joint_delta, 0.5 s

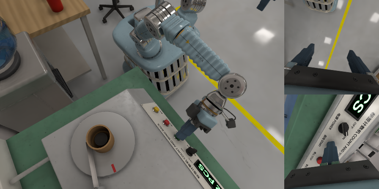R joints -3 29 -9 66 -63 84 143, 576 -488 808, -1 -73 -68, 63 -53 56, 0. L joints -22 7 0 79 -19 101 19, 425 203 891, 0 0 -100, 0 100 0, 94. Torso joints 255. Camera 593 -679 1390, -34 30 -89, 66 75 0

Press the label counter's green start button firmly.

R421529509379502621452500 L501498500500500501499500
